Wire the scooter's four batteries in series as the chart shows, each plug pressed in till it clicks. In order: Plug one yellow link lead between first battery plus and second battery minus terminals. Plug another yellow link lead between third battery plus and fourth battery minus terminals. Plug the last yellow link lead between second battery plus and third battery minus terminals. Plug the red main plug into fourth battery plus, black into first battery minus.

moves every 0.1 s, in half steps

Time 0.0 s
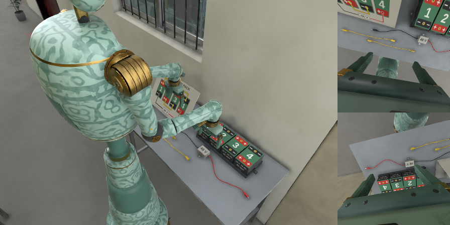C544 R550735438500600500434500575110e484681408 L506731509499600500566500425110e435670499

hold
Le500498509
Le498496524
Le497494535
Le497494535
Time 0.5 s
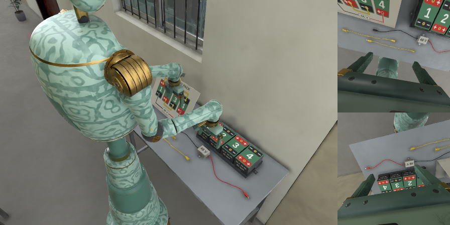C544 R550735438500600500434500575110e484681408 L506731509499600500566501425110e435669503

hold
R498498499
hold
hold
hold
hold
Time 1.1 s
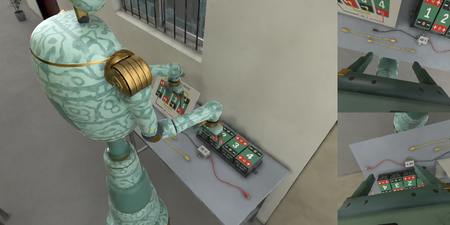C544 R550735438500600500434500575110e484681408 L506731509499600500566500425110e435669506

B500498502
B499493506
B497488510
B496483514
L500498496 B496478518
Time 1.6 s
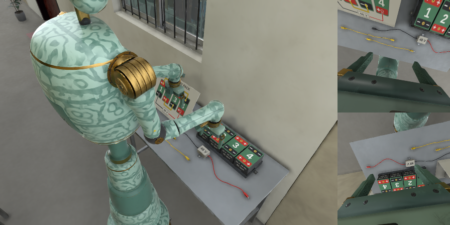C544 R552735437500600500432500573110e487681405 L506731506499600500568500427110e435669502

B496473522
B495470525
B494466528
B493462531
B493459533
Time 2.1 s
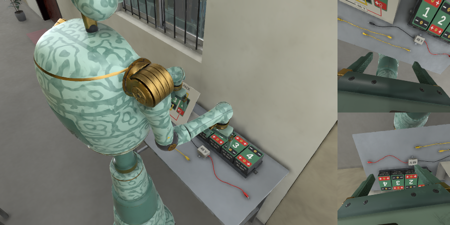C544 R561735434500600500425500566110e499681397 L509731499499600500575500434110e438669488

B493457535
B493455537
B493454538
B492453538
B492454538
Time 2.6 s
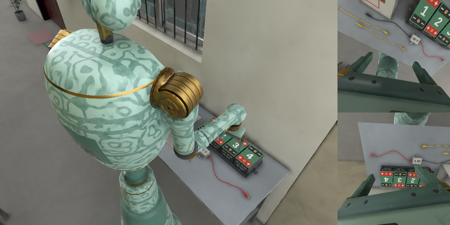C544 R575735432500600500417500555110e517681387 L514731489499600500583500445110e445669469

B493454537
B493455537
B493457535
B493460533
B494462531
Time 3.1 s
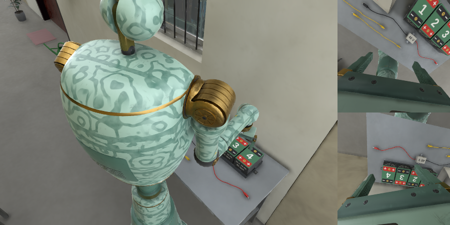C544 R587735431500600500410500544110e536681379 L519731480499600500590500456110e454669451

B494465528
B494470525
B495474522
B496478518
B497483513
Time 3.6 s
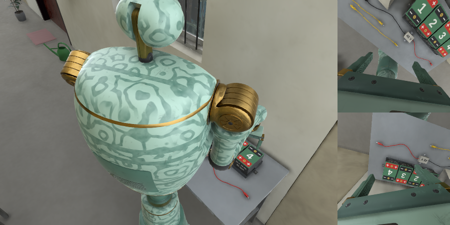C544 R595735432500600500407500536110e550681376 L523731475499600500593501463110e461669440

B498488509
B499494505
hold
hold
hold
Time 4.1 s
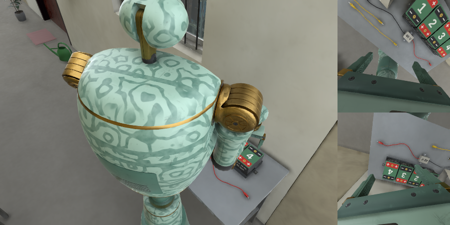C544 R596735432500600500406500535110e552681375 L524731474499600499593500465110e463669438

hold
hold
hold
hold
hold
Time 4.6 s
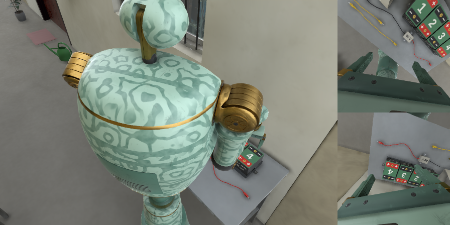C544 R596735432500600500406500535110e552681375 L524731474499600499593500464110e463669438

R506496501498496497500 L492498503501502502500
R516492502496488491500 L485498507501506502500
R530484507492478484500 L472498511503512505500
R544476510488468477500 L459496517506518506500
R559462514481458467500 L444490524508526509500
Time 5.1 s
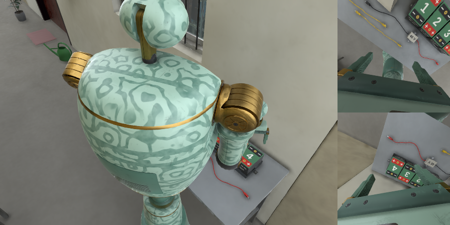C544 R604731434514599494403515517110e557680376 L517730477496600503589505455110e459670438

R571448518474450460497e560490509 L438484526509534511500
R581434522469446456500 L441478523510542512500
R583424523465446456500 L450476518509546513497
R583412525459448455500 L459474514509548513500
R577402527456452454495 L469474511508546512500
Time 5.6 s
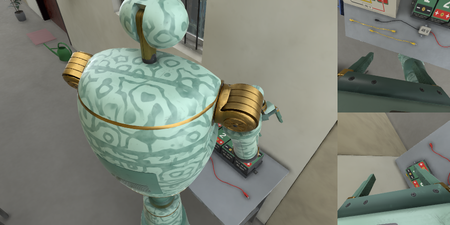C544 R622714439553583483417545467107e572676380 L505725482490599513567517428107e447672441

R568392528454456454500e549472528 L477474508508546509500
R562382529451460453496e543472530 L480474506508546509497
R553374528446466454500 L483476504506546510500
R546366527443472451496 L485478503506546510497
R534360528442478450500 L485480503506546510500
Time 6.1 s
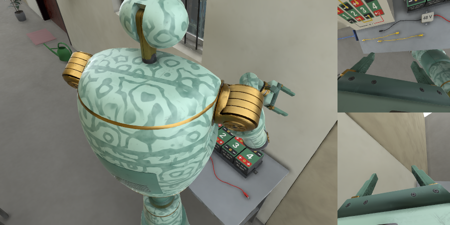C544 R639680448589538477461542418094e582670389 L499718483490596526525528407101e439671444

R523354528442484450495 L485484503505546511497
R508350528440490451500 L482484502506546513500
R497350525439496449495 L481486500506546513497
R482350524439504449500e504482528 L481488500503546512500e465482523
R469352522442510450494 L479488501501546513497
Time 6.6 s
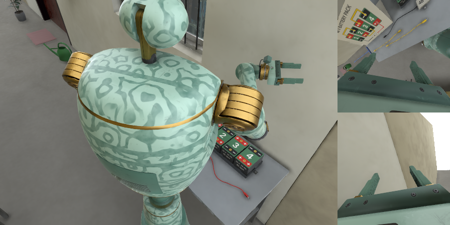C544 R639641454595483475475505403078e582665397 L495714484492594534481532407092e430668448

R457354523443518449500 L477490501501546513500
R446360520447524446494 L478490500501546513496
R431364518449532447500 L477490498500546514500
R418374517454538446494 L477492498500546514497
R405386516458544446500 L476492499500546514500
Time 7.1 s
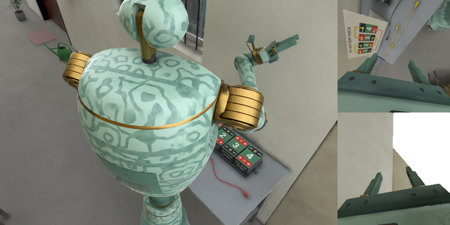C544 R622606460567431472446480418066e582660404 L489712484495593537441527424085e421663453

R399398513463548446494 L476492499498546516496
R390412514468552447500e510482515 L476492496496546517500
R386426511475556447494 L476490496498546516496
R383444511484560449500 L475490495496546517500
R381458510490562447494 L475488495495546515496
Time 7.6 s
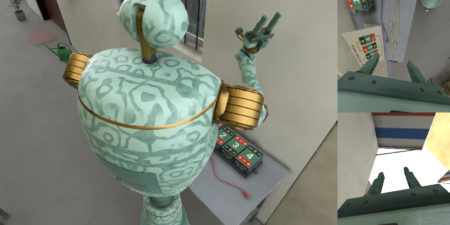C544 R593586463514405471409500459048e583656409 L482710483497593536412514455073e413657456

R382474512497562447500 L476488496495544515500
R384490512504562447494 L476488496494544516496
R389506512513560449500 L478486495495544518500
R396522512517560449494e520478506 L477486493494546516496
R405536516524558449500e525474505 L477486493494544516500
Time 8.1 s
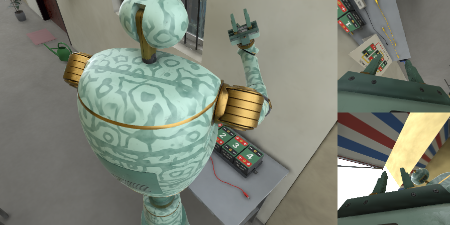C544 R564587467455415472411543514036e586651412 L476706482498595532400500494065e407651459

R413548516529556448495 L477484493492544517496
R424558518536550448500 L477484493492544517500
R436568519540546448494 L475482495492544517497
R449578521544542446500 L473482496490544518500
R464586521546538446495 L473482496490544518496
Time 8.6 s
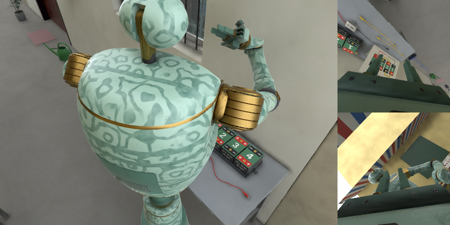C544 R547602471416451477448562559025e592644413 L470702480495596526406487531058e402644461

R480594520551532446500 L472482494490544518500
R494598520553526445496 L471480492490544518497
R511598521553520442500 L471480492489544519500
R525598524555516441496 L471480495489542519500
R543600522557510440500 L469480496487542518500
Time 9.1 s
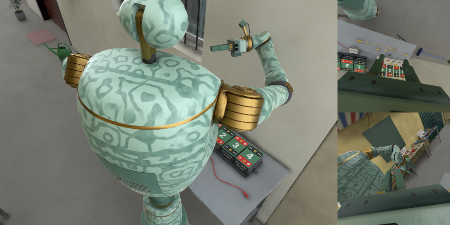C544 R547628477401507488492539592012e600635412 L463697479489597520429478567051e398638462

R559596522552502440497 L468480494487542518495
R577592520550496437500 L468480494487544520500
R589586517549492435500 L468480494487542520500
R604578514546486435500 L471480495486542519500
R617568508542480435500 L471478495486542519496
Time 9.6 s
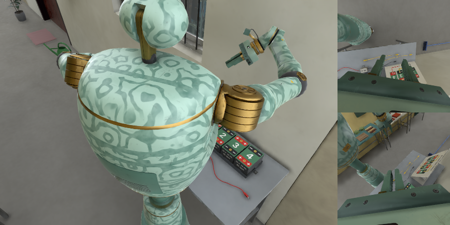C544 R571653482424565501494492600008e607624410 L454692478478597514468480593042e395633463

R631558504538474433500 L469476496486542519500
R639548501532472432492 L469476496486542519500
R644532495526470433500 L471478495486542519500
R646520490518468436500 L470478493486540519500
R644508484512466440500 L470474493486540519500
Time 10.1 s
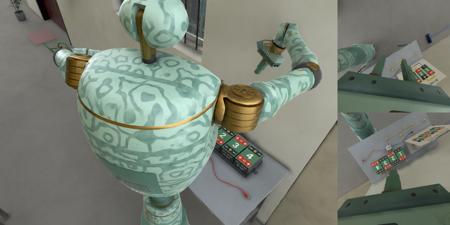C544 R608663482472596507459481589000e612613406 L446685476468594512508490599042e393628464

R637498481507468444500 L470474493489540519497
R617492482502474451500 L472478494491534515500
R592488484498478461500 L475482495493528512500
R562490486499484472500 L481486496497520509500
R535492492499492484500 L489492498497510507500
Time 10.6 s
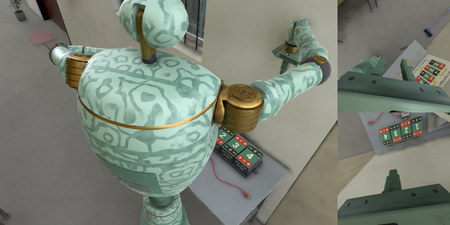C544 R633662477505600506437499578000e615606403 L440681475461591515534499594039e390624463

R515496497500496493500 L496496498498504504500
hold
hold
hold
hold
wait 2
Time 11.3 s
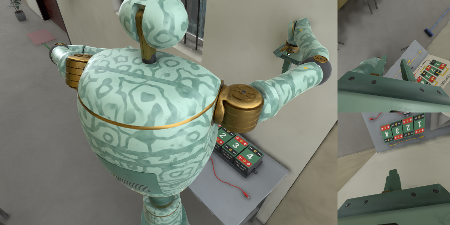C544 R634661477507600506437500577000e615606403 L440680475460591515535500594039e391624463

R498498497 L499498498
hold
R499498498
L499500498
hold
R500502500
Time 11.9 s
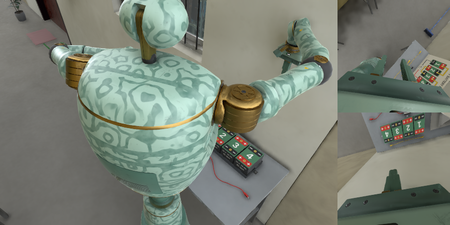C544 R634661477507600506437500577000e615606403 L440680475460591515535500594039e390624463

R500506500 L500506500
R499512498e500514500 L500512500e499514498
R499518498e500520500 L499520498e498520501
R501526497e500524500 L499526498e498524501
R502530499e500526500 L500532500e498528501
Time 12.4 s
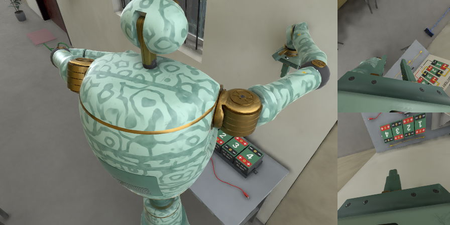C544 R634666477507600506437500577000e615610403 L440685475460591515535500594039e390628463

R500536500e500530500 L500536500e500532500
R499546498e500536500 L499544498e500538500
R499546498e500538500 L499544498e500540500
R499542498e500538500 L500542500e500540500
R500536500e500534500 L500536500e499534503
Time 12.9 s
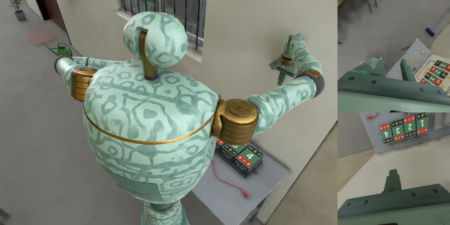C544 R634678477507600506437500577000e616619403 L440696475460591515535500594039e390637463

R500536500e500536500 L500538500e499536503
R500542500e500540500 L501542497e498540501
R499540498e500538500 L501540497e500540500
R499536498e500534500 L499536498e500534500
R501530497e500532500 L499532498e498532501
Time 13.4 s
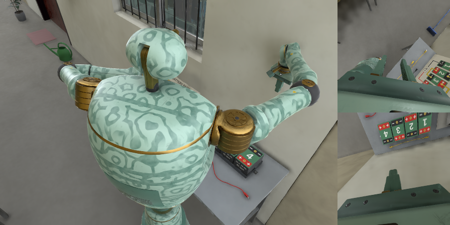C544 R634688477507600506437500577000e616628403 L440707475460591515535500594039e391647464

R502536499e501534502 L500536500e498536501
R500538500e501536502 L500538500e499538503
R500542500e501540502 L500542500e499540503
R499542498e502542499 L499542498e498540501
R499540498e501540502 L500540500e498538501
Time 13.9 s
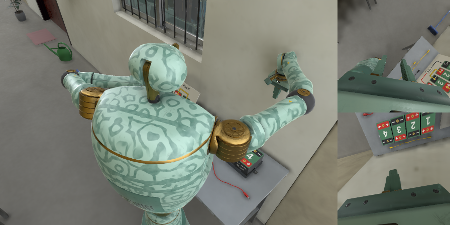C544 R634698477507600506437500577000e616638403 L440717475460591515535500594039e391657464

R499534498e501534502 L500534500e498536501
R500536500e501536502 L500536500e499536503
R500538500e501538502 L499540498e499538503
R500540500e503540501 L499542498e499540503
R500544500e503542501 L500544500e499542503
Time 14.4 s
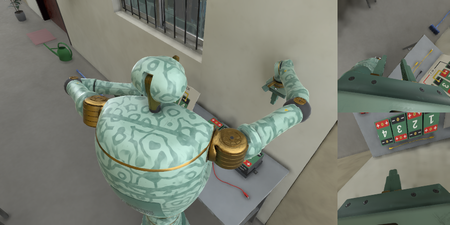C544 R634708477507600506437500577000e616648403 L440728475460591515535500594039e391667465

R499546498e503544501 L500544500e499544503
R499542498e503542501 L500540500e499542503
R499542498e503542501 L500542500e499542503
R499542498e503540501 L499542498e499542503
R500542500e503542501 L499542498e499542503
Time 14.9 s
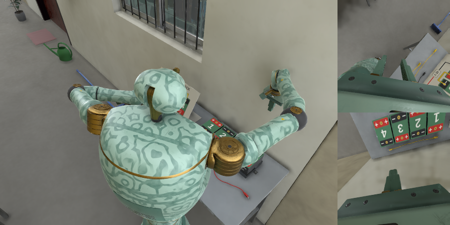C544 R634720477507600506437500577000e617659403 L440739475460591515535500594039e391678465

R500538500e503540501 L500540500e499540503
R499540498e503538501 L502540499e500538504
R499536498e503536501 L502536499e500536504
R500536500e504534502 L500534500e500536504
R500536500e504536502 L499536498e498536504
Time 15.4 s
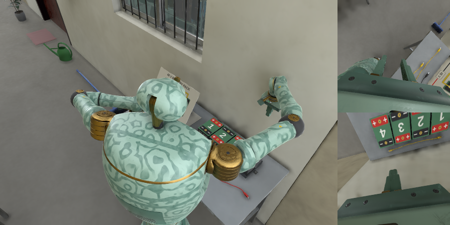C544 R634730477507600506437500577000e618669403 L440749475460591515535500594039e391688466

R499538498e506538501 L499540498e499538506
R500538500e506540501 L500540500e499540506
R502544499e506544501 L500544500e500544504
R501542497e506540501 L499542498e500540504
R499536498e506536501 L499536498e499536506
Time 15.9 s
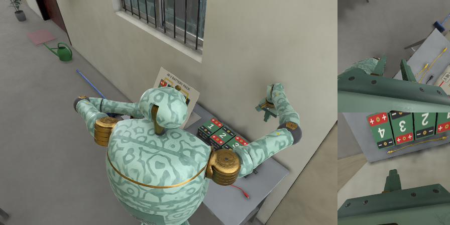C544 R634740477507600506437500577000e620679402 L440759475460591515535500594039e391698467

R499538498e506538501 L499536498e499538506
R500538500e506538501 L500538500e499540506
R500538500e506538501 L500538500e499538506
R500536500e506536501 L500538500e500536507
R499538498e507538500 L500538500e500538507
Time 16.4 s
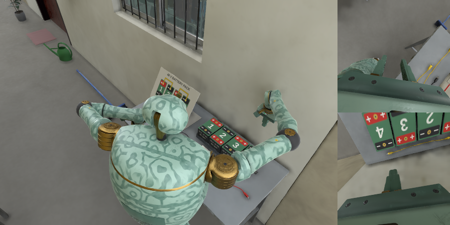C544 R634751477507600506436500577000e622689402 L440770475460591515535500594039e391708469

R499538498e507538500 L500538500e500540507
R499538498e507538500 L499538498e500538507
R500534500e507536500 L499534498e500536507
R501528497e507534500 L499528498e498532508
R499520498e507528500 L500522500e500526507
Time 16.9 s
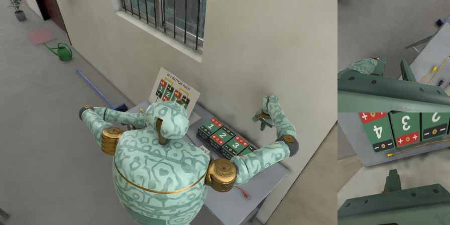C544 R634760477507600506437500577000e624698402 L440779475460591515535500594039e391718471

R499514498e504518500 L500516500e499518506
L500508500e498508504
hold
hold
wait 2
R500506500 L499506498
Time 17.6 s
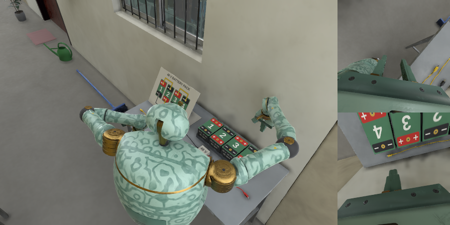C544 R634761477507600506437500577000e625701402 L440780475460591515535500594039e391720472

R500520500e502514503 L499518498e500514504
R500538500e505528504 L500534500e501530509
R500548500498500501500e509540503 L500546500e502542511
R500544500e510542501 L501544502e502542511
R501532497e509536499 L500534500e501534509
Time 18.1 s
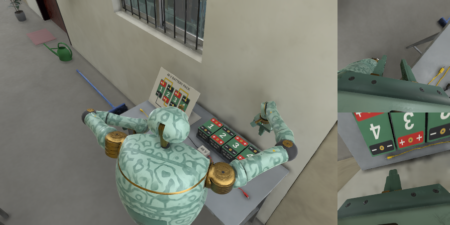C544 R634771477506600505437500577000e626708402 L440789475460591515535500594039e391728473

R499512498502500499500e505518497 L499516498e500518507
R499500498
hold
hold
hold
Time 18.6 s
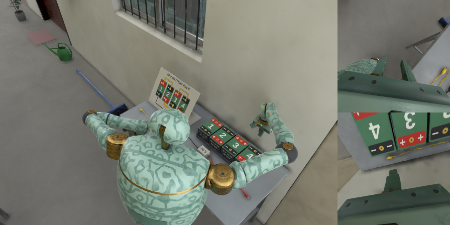C544 R634772477507600506437500577000e627710402 L440791475460591515535500594039e391730474

R499508503
R499516506
R497532509
R497546514
R496566517500498500500
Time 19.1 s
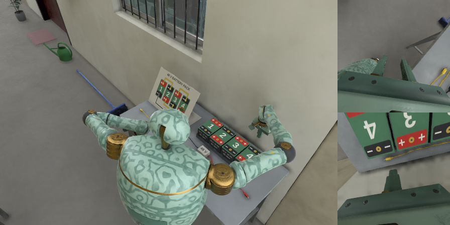C544 R634778479507600505437500577000e626713404 L440791475460591515535500594039e391730474

R496578517
R496588512
R497592507
R498590504
R500584500
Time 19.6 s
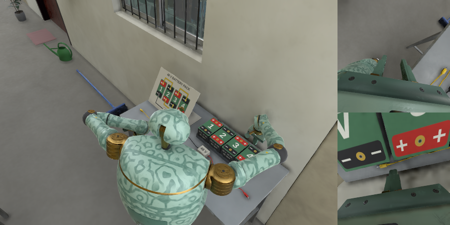C544 R633798482506600505436500577000e623725410 L440791475460591515535500594039e391730474

R500574500
R500560500
R500540500
R500524500
hold
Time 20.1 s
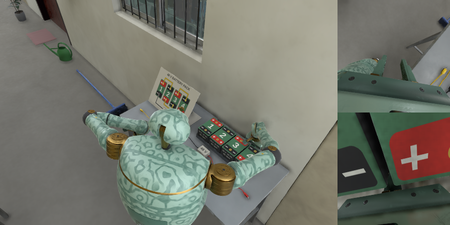C544 R633814482506600505436500577000e620732413 L440791475460591515535500594039e391730474

R499502498
hold
hold
hold
hold
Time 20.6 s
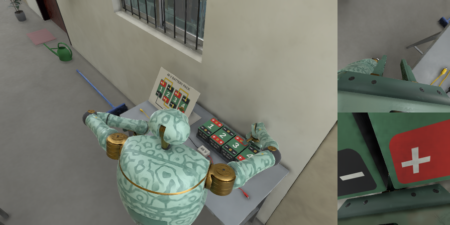C544 R633815482507600506436500577000e620732413 L440791475460591515535500594039e391730474

R502500499
hold
hold
R500500500
hold
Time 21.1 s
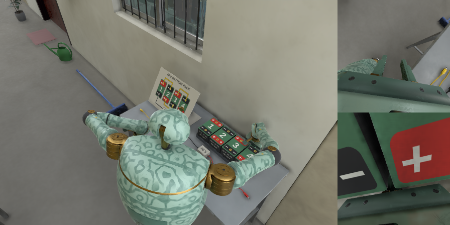C544 R633815482507600506436500577000e620732413 L440791475460591515535500594039e391730474

hold
R504502495
R508504490
R516504480
R524502470
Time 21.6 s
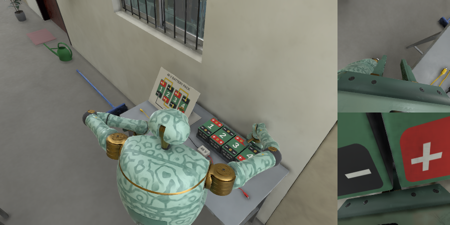C544 R634815481507600506436500577000e621732411 L440791475460591515535500594039e391730474

R530502462
R532504458
R534504457
R532504458
R532504461
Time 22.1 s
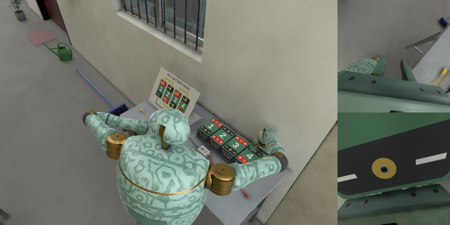C544 R642815471507600506436499577000e625731403 L440791475460591515535500594039e391730474

R528504466
R520504473
R514504481
R508504490
hold
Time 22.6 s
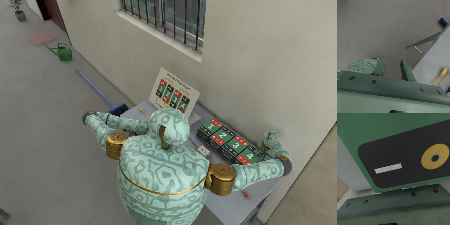C544 R647815466506600506436499577000e627731398 L440791475460591515535500594039e391730474

hold
hold
R502490496
R501474494
R502444492
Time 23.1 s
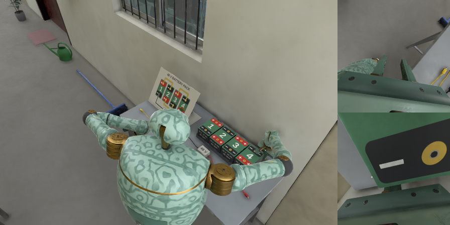C544 R647813465506600506436500577000e628729397 L440791475460591515535500594039e391730474

R500420486
R501408476502510506500
R503408467504522517500
R503426465506534525500
R501448468508540528500
